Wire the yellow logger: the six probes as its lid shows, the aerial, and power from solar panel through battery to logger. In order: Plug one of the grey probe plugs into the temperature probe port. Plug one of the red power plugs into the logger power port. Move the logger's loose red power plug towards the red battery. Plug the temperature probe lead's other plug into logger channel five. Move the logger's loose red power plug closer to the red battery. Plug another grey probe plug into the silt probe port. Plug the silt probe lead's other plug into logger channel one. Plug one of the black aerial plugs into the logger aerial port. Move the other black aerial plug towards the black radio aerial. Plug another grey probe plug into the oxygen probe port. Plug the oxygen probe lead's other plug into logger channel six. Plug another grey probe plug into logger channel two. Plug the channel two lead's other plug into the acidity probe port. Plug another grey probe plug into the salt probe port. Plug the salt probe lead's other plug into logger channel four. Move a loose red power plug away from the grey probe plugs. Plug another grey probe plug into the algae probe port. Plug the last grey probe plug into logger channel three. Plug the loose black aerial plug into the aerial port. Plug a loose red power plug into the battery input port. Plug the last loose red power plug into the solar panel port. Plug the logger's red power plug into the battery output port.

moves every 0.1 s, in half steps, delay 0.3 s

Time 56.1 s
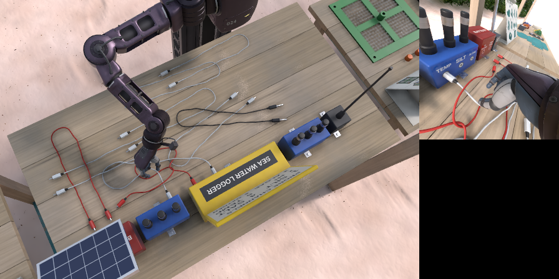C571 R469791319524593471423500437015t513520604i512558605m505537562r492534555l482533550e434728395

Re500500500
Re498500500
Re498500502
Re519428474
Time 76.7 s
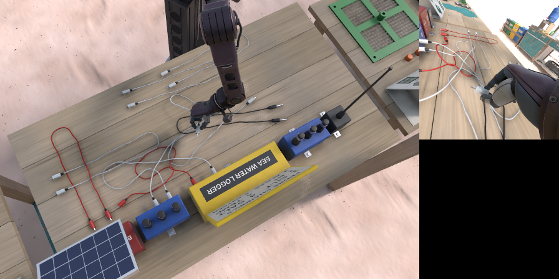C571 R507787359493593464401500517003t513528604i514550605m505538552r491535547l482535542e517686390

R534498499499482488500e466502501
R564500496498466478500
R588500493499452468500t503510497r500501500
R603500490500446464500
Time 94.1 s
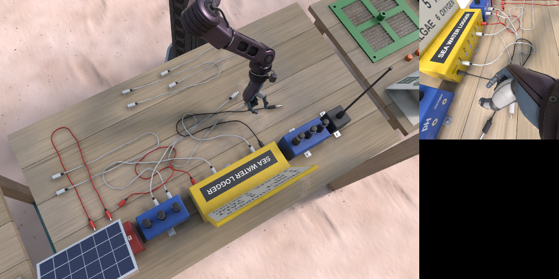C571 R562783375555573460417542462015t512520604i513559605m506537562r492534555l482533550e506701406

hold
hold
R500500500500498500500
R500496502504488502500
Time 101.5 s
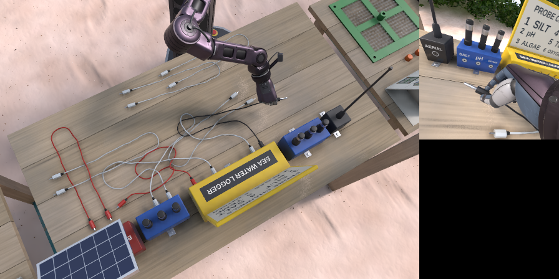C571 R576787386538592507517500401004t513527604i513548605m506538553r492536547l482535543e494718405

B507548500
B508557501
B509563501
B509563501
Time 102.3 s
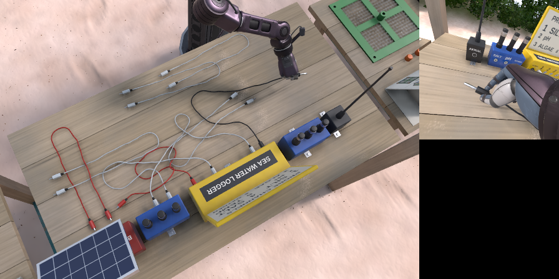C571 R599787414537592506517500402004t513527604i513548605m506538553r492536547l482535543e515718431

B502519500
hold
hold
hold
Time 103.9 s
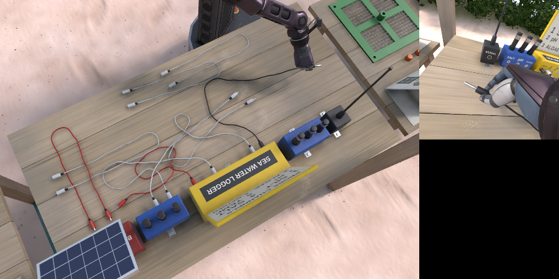C571 R612788419537593505512500401004t514527605i513548605m506538553r492536547l482535543e533714446

R526548459498508500500t502520493i504481491
R520548482t502522492i503479490e556524494
R518542496t503524490i505477488e564502502
R512532503i505477489e569486507
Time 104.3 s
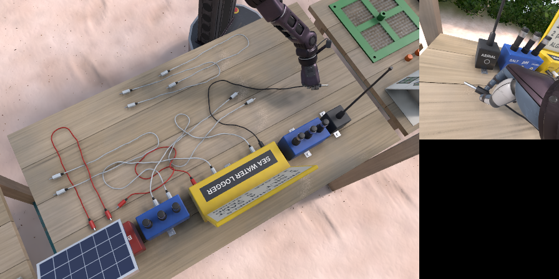C571 R619795404537593502503500400003t514527604i513548605m506538553r492536547l482535543e550712443

R508520503t502517494i503483493e563482510
Rt501510497i502489496
Rt500510497
hold
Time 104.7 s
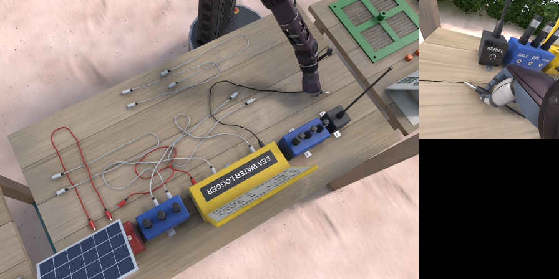C571 R622803403537593501503500400003t515528604i513548605m506538552r492536547l482535543e563713443

hold
hold
R500500502
Rt500509498i501491497
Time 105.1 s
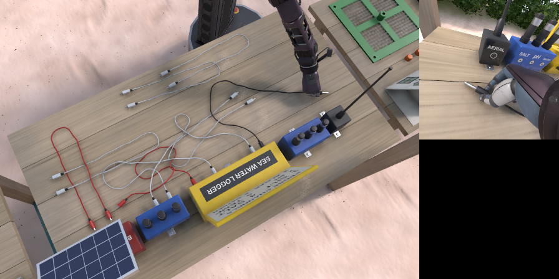C571 R623804402537593501503500400004t514527605i513548605m506538552r492536547l482535543e567712444

Rt500503499i500497499
R498498504t500499500i500501500
Rt500497500i500503500
R498498504t500495500i500505500
R497490508t499492500i499510500m500499504r500500501l500500501
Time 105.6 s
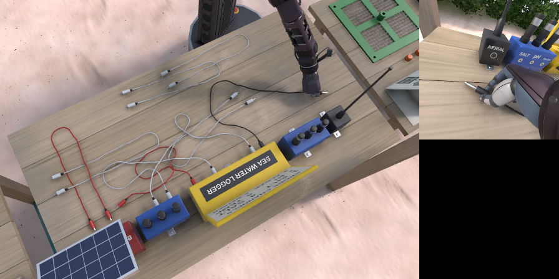C571 R623804402537593501503500400004t514526605i513549606m506538552r492536547l482535543e567712444

R493478515i499508500m500499503r500498505l500498505
R485466530t499498500m500499506r500499504l500499503
R475460547i500501500m499500505l501498503
R464462564m499500505r500500502l501499502
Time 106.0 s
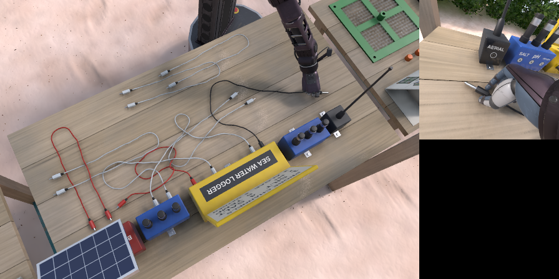C571 R622804403537593501503500400012t514521605i513554606m506538553r492536547l482535543e566711444

R461468574m500500502l501499502
R460474578m500500502e448474507
R461476572m500500502r500500502l500500501e450482507
R470482557l500500501e462486506
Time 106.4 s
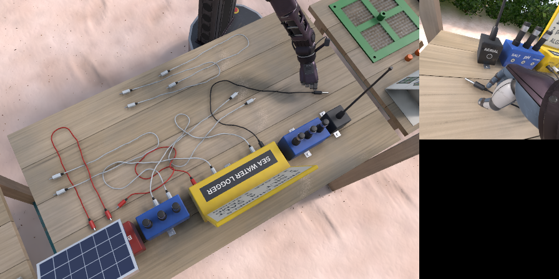C571 R618797411537593501503500400016t513519605i513559606m505537560r492535552l482533547e559705445

R480488538
R492494519r500500501l500500501
R497498508
hold
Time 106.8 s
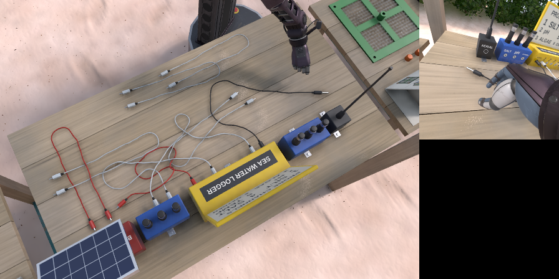C571 R610792425538593500503499400016t513519605i513559606m505536562r492534554l482532549e548701446

hold
hold
B499498500
B498491500
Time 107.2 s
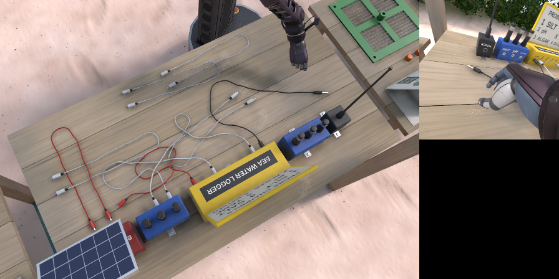C571 R609792427537593501503500400016t513519605i513559606m505537562r492534555l482532550e548701446

B495482500
R498500498 B493472500
B490464500
B489456499
B487450499
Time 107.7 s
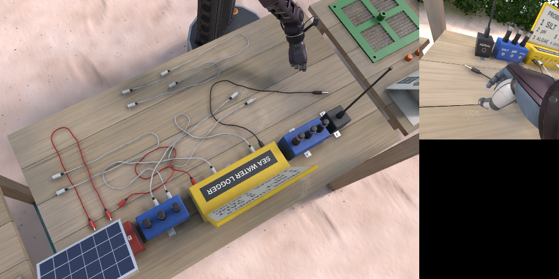C571 R607791425537593501503500400016t513519605i513559606m505537562r492534555l482532550e545701444

B486444499
B484442500
B484440500
B484440500
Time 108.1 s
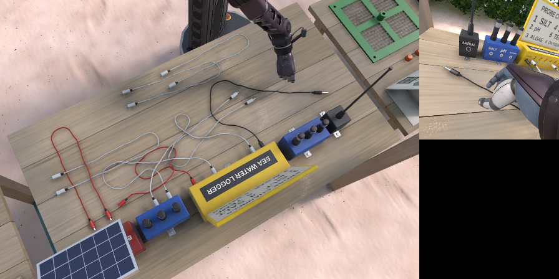C571 R594791412537593501502500400016t513519605i513559606m505537562r492534555l482532550e532701431

B485441499
B485443499
B486448499
B488454500
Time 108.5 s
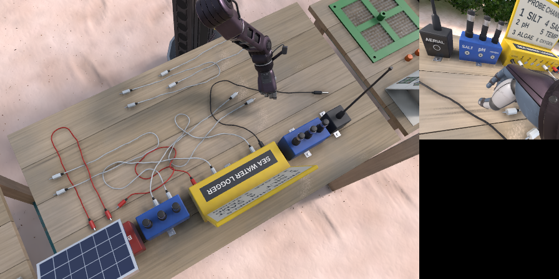C571 R573791392537593501502500400016t513519605i513559606m505537562r492534555l482532550e510701409

B490462500
B492471500
B494479500
B497488500
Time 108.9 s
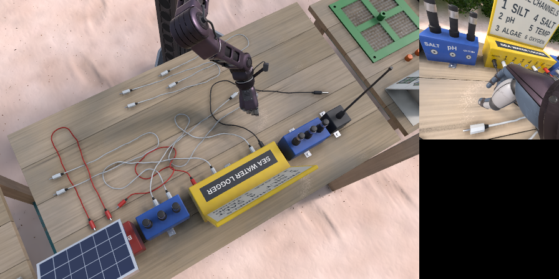C571 R559792378538593501502500400016t513519605i513559606m505537562r492534555l482532550e498701398

hold
hold
hold
hold
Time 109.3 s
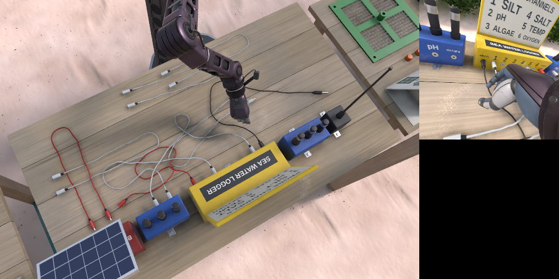C571 R552791371538593501502500400016t513519605i513559606m505537562r492534555l482532550e491701391

hold
hold
hold
hold
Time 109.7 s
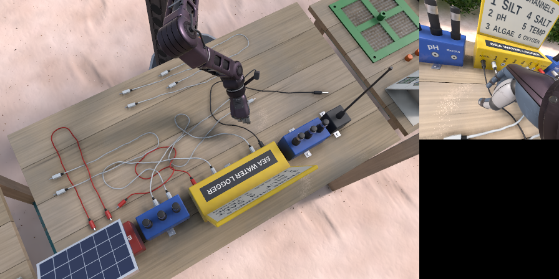C571 R552791371537593501502500400016t513519605i513559606m505537562r492534555l482532550e491701391

R487490513500494500500
R473478527500486500500e439496510
R454464547500478500500e412486523
R442454564500470500500e413462537
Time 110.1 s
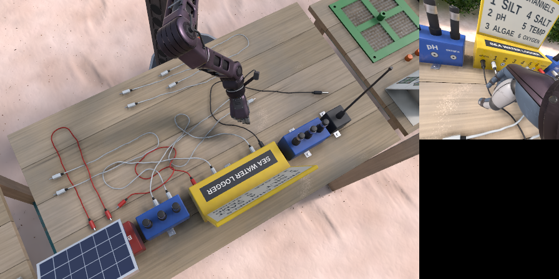C571 R552791371537593501502500400016t513519605i513559606m505537562r492534555l482532550e491701391

R450460563500460500500e416466543
R477478553500450500500e423494532
R511510533500446502500e444542508
R543538512500450502500e478578482
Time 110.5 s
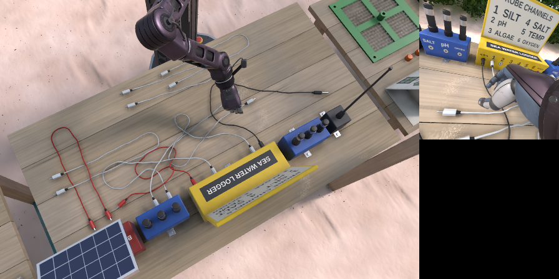C571 R542783382537593508522499402016t513519605i513559606m505537562r492534555l482532550e473696397

R550548501500464500500e497588474
R536542502500482500500e498574480
R517524504500494500500e495546490
hold
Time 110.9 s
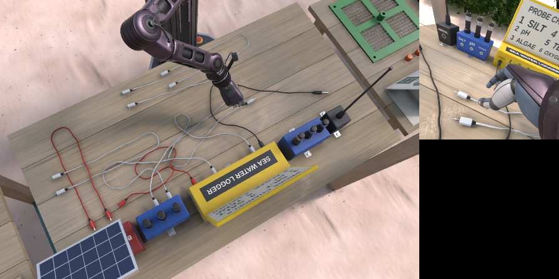C571 R546787386532593519550500413016t513519605i513559606m505537562r492534555l482532550e467703397

hold
R502500502
R509508507
R515520513500502500500
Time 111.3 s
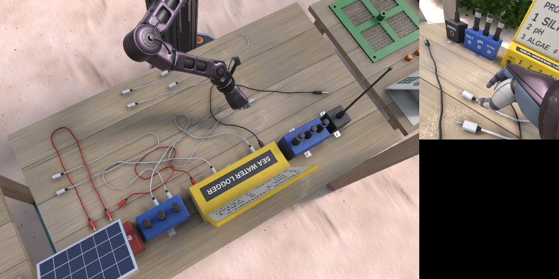C571 R549792386531593520554500416016t513519605i513559606m505537562r492534555l482532550e466714395

R524534518500504500500
R528542519500506498500
R524544518
R517538512
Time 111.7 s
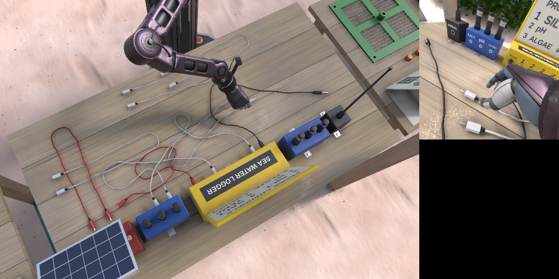C571 R551794388532593520554500416016t513519605i513559606m505537562r492534555l482532550e466718394

R511528509
R507520505t499506500i500494500
R504510504
R502506502t500506500i500493500
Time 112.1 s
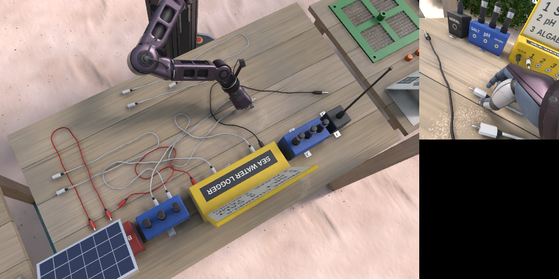C571 R555802390533592520552500414016t513519605i513559606m505537562r492534555l482532550e463741397

Rt500506500i501493500
Rt500507500i501493500
Rt500507499i501493499
Rt499505499i500496499
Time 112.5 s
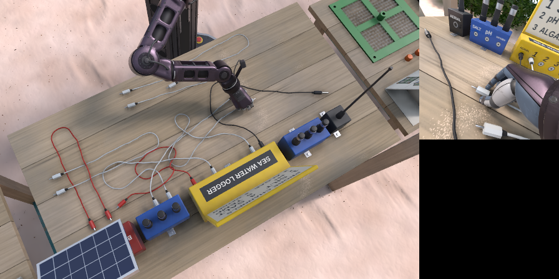C571 R555804391533592520552500415008t513524605i513553606m505537562r492534555l482532550e463745398

Rt500512496i501489496m500500499l500501499
Rt501521492i503481492m500500497r500500498l501501498
Rt502527488i505476488
R502502500t502526489m500500497r500500498l501500498
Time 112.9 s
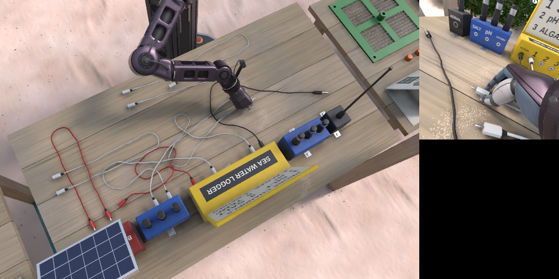C571 R555804391533592520552500415005t513525606i513549606m505537562r492534555l482532550e463745398

R502498500i502475487m500500497r500500498l500500498
R500492500i504476488r500500498l500500498
R500478500t502522492i504479491m500500497r500500498l500500498
R500462502t502515495i502486494r500500498l500500498
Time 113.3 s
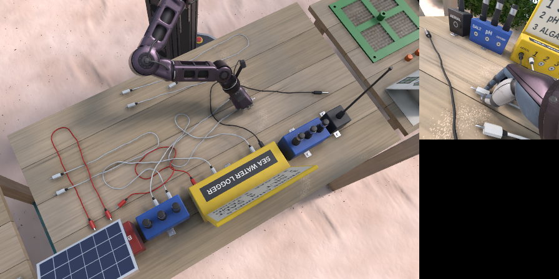C571 R555804391533592520552500415002t513528605i514548606m505537559r492534553l483533548e463745398

R502444502t502512496i502488495m500500498r500500498
R504432500502504502500i502487495m500500498r499500498l500500498
R510434495504518504500m500500498r499500498l500501498
R517448488508534503500m500500498r500501498
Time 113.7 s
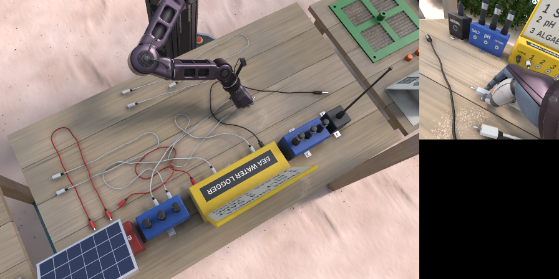C571 R555799391533592520552500414002t512528605i513549606m505537556r492534550l482533545e463741397

R522470484511546505500
R526486481515552505500t502514496i503486495m500501499r500501499l500501500e550594501
R528498483515552505500t502516495i503483494r500501499e561544486
R525498485512546503500t502513496i503486495l500501500e554482473
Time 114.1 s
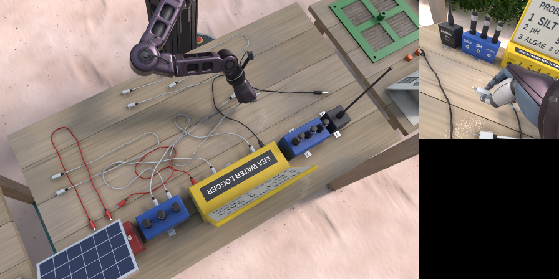C571 R557788389534592518538504408003t513527605i513549606m505537554r492535548l482534543e465737396

R519498488508538501500e545446469
R513498489508534499500t502512496i501487495e538438474
R513498487508532499500e540438478
R515498486510532501500e538442480
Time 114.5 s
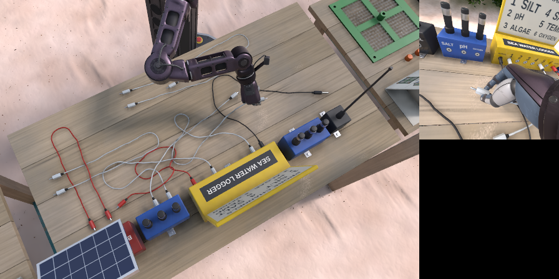C571 R562787385537592515507513401003t513527605i515549606m505538553r492536547l482535543e475747393

R519500484510540499500e553442483
R522500484512550499500e559440484
R524500479514558497500t503514496i503487495e565442487
R528500475515568492500t503517495i503484494
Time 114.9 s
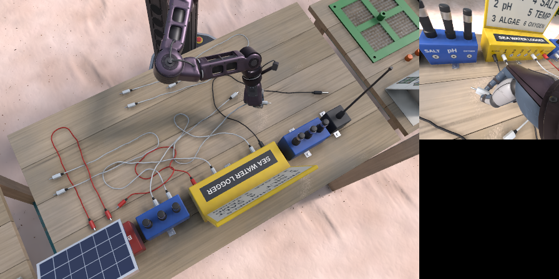C571 R565787383541591512485520403004t513527605i513548606m505538553r492536547l482535543e483736389

R533502473517576490500t502514496i502486495
R535506472517578488500t502516494i501484493
R535506472515572486500t503518494i502481492e571460507
R529514473509554489500t503521492i504479490e561464508
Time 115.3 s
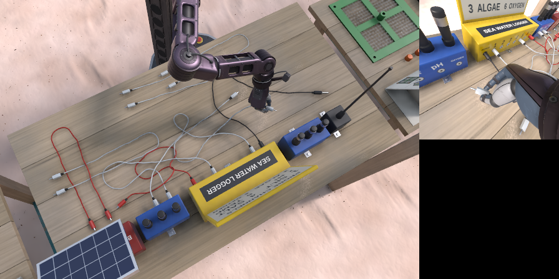C571 R570787378547588502448530420003t513527605i515548606m505538553r492536547l482535543e495726387

R525518471503536492500t504523491i505478489e551472509
R518526474502516496500t504525490i503475487
R514528475t504519493i503481492
R510524481t503513496i502488496
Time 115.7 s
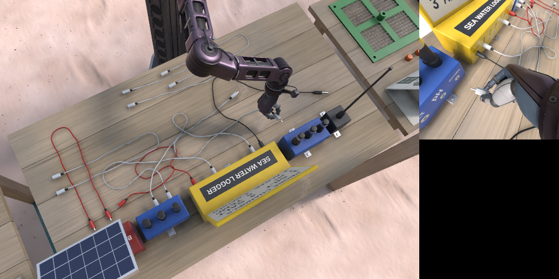C571 R577789371552585489423541452003t513527605i515548606m505538553r492536547l482535543e509720388

R509516489500500500500
R504506496
R500502500t502512496i502487495
hold
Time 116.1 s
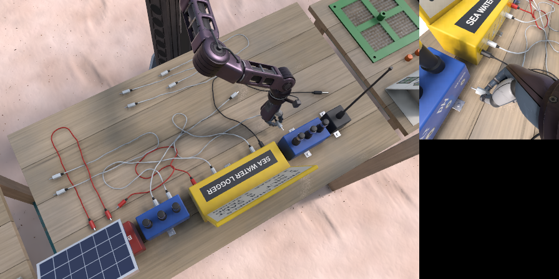C571 R579795366553584487421542455003t513527605i513549606m505538553r492536547l482535543e514721388

hold
hold
hold
hold
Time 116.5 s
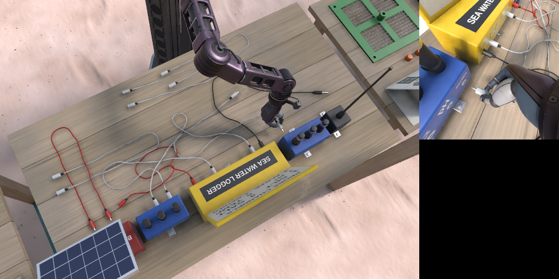C571 R580795366552584487421542456004t513527605i513548606m505538553r492536547l482535543e515721389

R498496504
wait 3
R505504491496506498500
R508508483494510497500
R510506481
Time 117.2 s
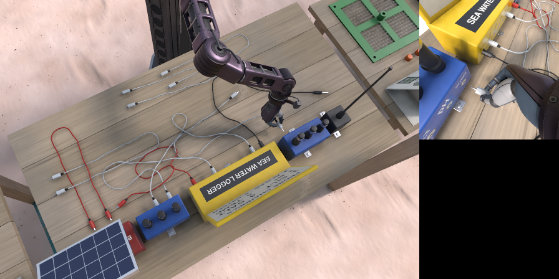C571 R580795366553584487421542456004t513527605i513548606m505538553r492536547l482535543e515721389

R509500487
R505498491
R503498492
R505498491
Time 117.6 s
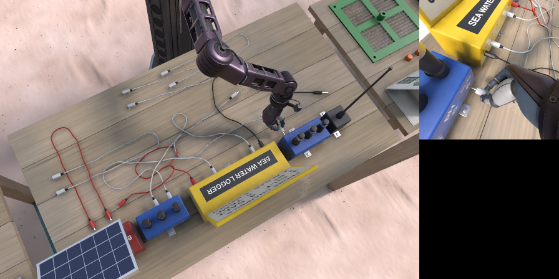C571 R581796363553583482420542458004t513527605i513548606m505538553r492536547l482535543e517722389

R505498493
hold
R502498500t502514496i502486494
Rt503516495i503483493
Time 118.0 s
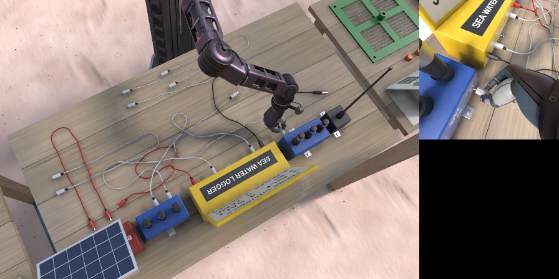C571 R582796361553583482420542458003t513527605i513548606m505538553r492536547l482535543e518723389

Rt503518494i503481492
Rt504521493i504479491
R504498500t505530486i506470483
R508498495t506536480i506463474
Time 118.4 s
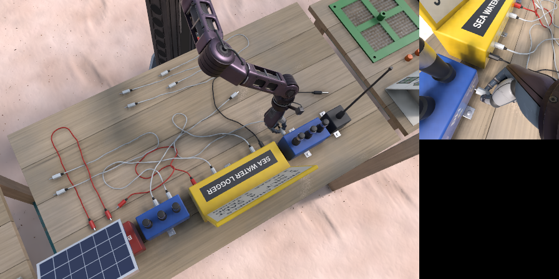C571 R582796360553583482420542458003t512527605i513548606m505538553r492536547l482535543e519723389

R511498493t506537479i508463474
R515498488
R519496484
R520496482
